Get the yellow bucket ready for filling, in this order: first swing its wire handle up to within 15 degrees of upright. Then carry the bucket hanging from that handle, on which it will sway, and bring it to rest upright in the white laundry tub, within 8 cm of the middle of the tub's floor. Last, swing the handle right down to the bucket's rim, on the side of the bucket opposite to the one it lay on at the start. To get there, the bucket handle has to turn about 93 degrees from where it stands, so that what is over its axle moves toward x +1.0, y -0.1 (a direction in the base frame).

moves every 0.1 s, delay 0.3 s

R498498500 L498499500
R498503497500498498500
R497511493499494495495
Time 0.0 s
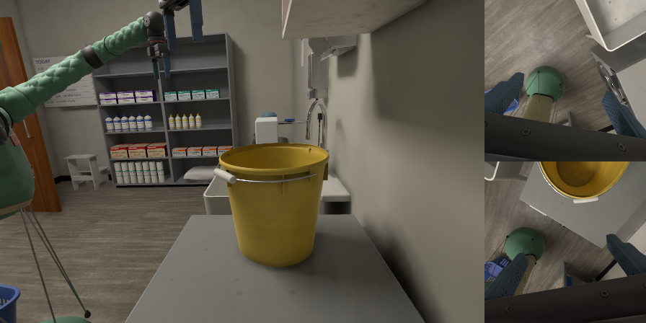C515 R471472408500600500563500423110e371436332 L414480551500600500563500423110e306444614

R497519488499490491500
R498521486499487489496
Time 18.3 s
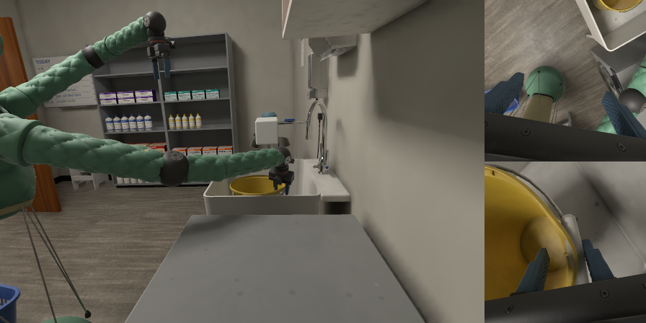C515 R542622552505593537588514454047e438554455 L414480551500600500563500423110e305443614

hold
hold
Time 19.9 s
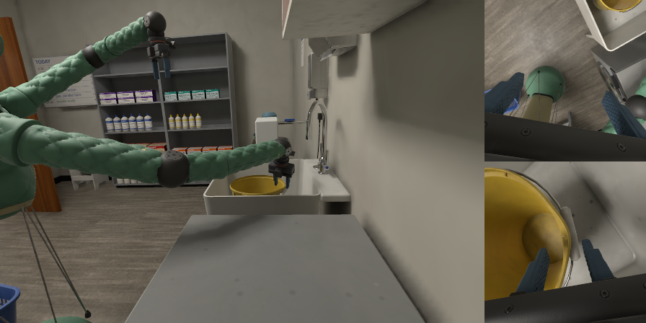C515 R541608545506593537587513453051e441551441 L414480551500600500563500423110e305443614

R463457486500500501518
R461459487 L498499500
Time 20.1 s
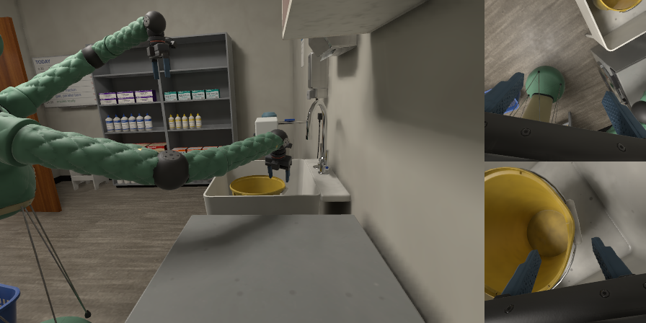C515 R537598542506593537587513453072e443549432 L414480550500600500563500423110e305443614

R460460489
R459460489
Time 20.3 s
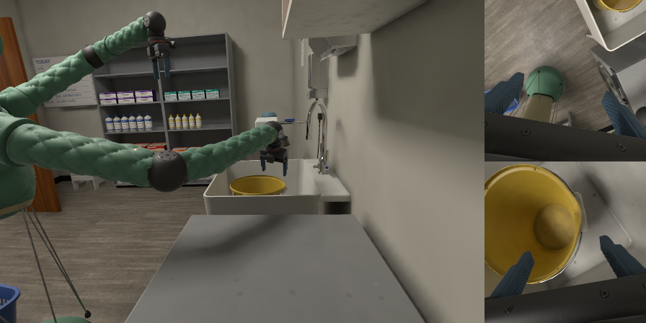C515 R531589538506593538588513454093e443547423 L414480551500600500563500423110e305443614

R459462489
R462464489
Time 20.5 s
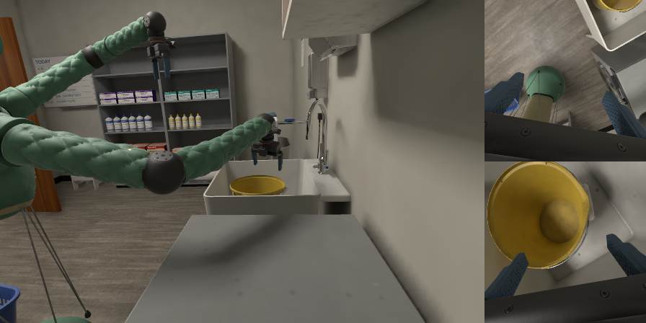C515 R523581536506593537587513453110e443545415 L414480551500600500563500423110e305443614

R466469491e500492489
R475476494
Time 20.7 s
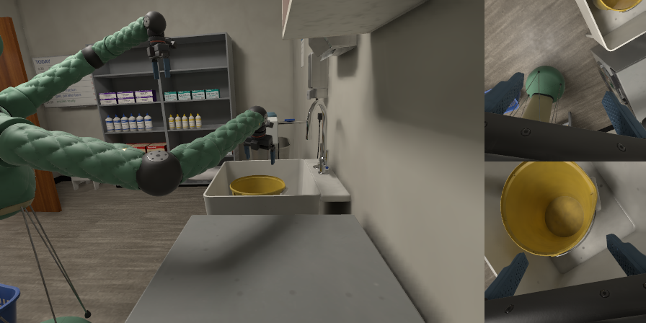C515 R515573533506593537587513453110e443544408 L414480550500600500563500423110e305444614

R483483496
R491492498
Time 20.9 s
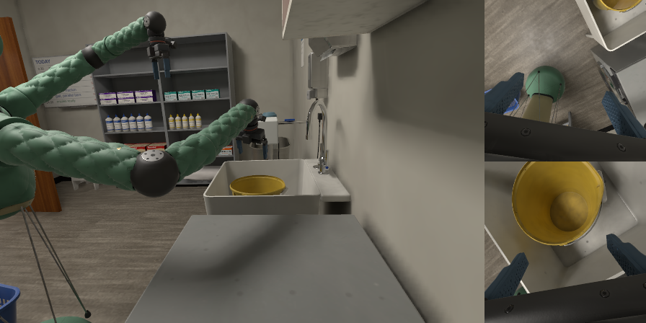C515 R509568532506593537587513453110e442542403 L414480551500600500563500423110e305444614

hold
hold
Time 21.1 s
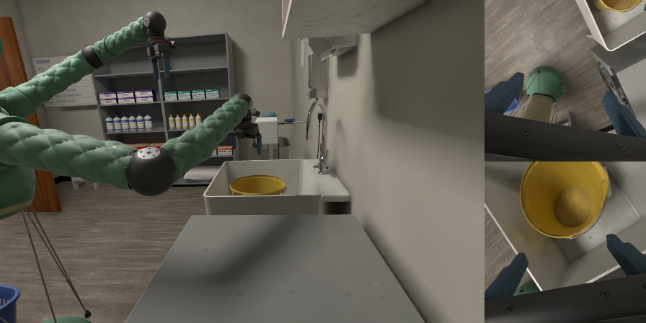C515 R502561530506593537587513453110e442540400 L414480551500600500563500423110e305444614

R498498500
hold
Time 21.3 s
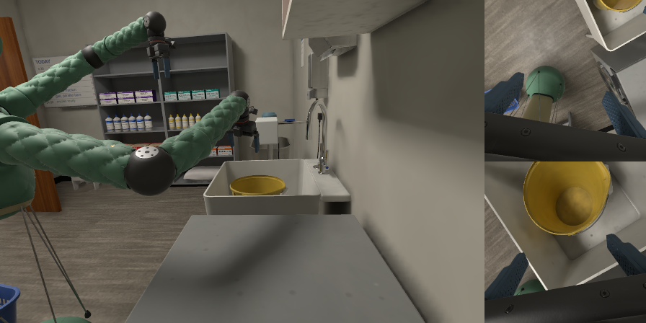C515 R500559529505593537587514453110e442539399 L414480551500600500563500423110e305444614

hold
hold
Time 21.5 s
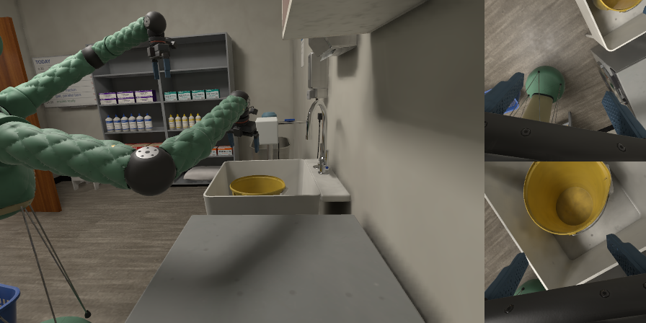C515 R500559529505593537587514454110e442539399 L415480551500600500563500423110e305444614

R497498500
hold
hold
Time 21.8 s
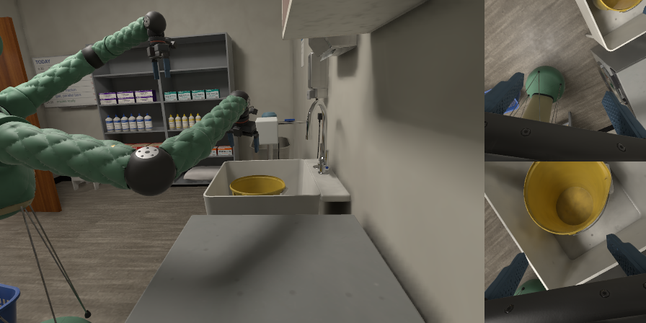C515 R500559529505593537587514454110e442539399 L414480551500600500563500423110e305444614

hold
hold
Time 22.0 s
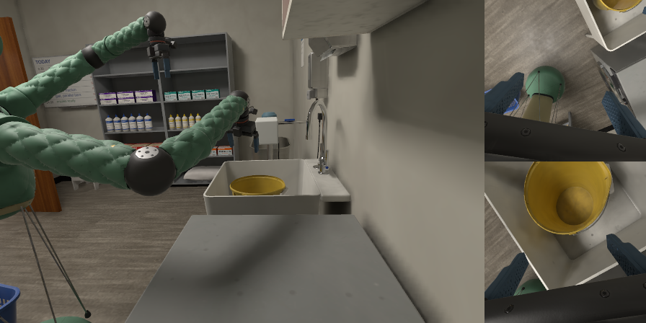C515 R500559529505593537587514454110e442539399 L414480551500600500563500423110e305444614

hold
hold
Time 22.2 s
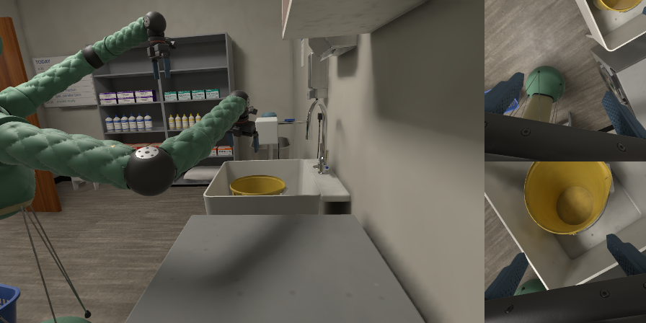C515 R500559529505593537587514454110e442539399 L414480551500600500563500423110e305444614

hold
hold
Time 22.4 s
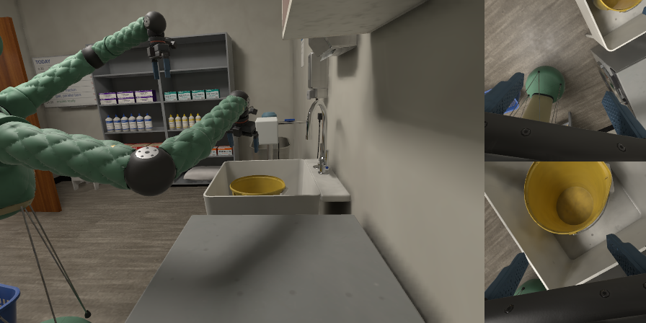C515 R500559529505593537587514454110e442539399 L414480551500600500563500423110e305444614

hold
hold
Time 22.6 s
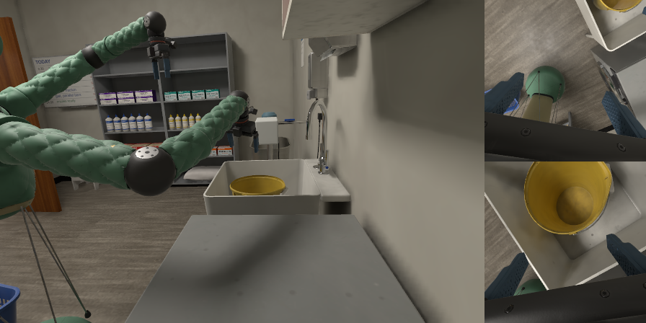C515 R500559529505593537587514454110e442539399 L414480551500600500563500423110e305444614

hold
hold
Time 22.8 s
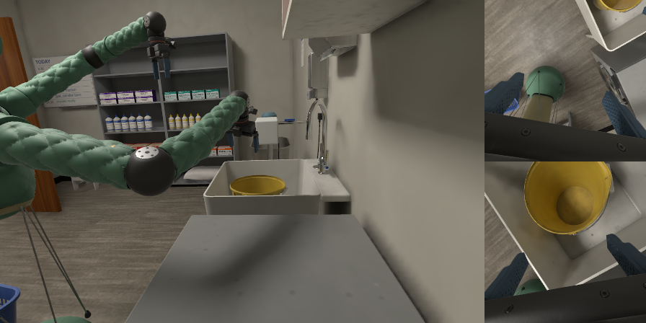C515 R500559529505593537587514454110e442539399 L414480551500600500563500423110e305444614

done
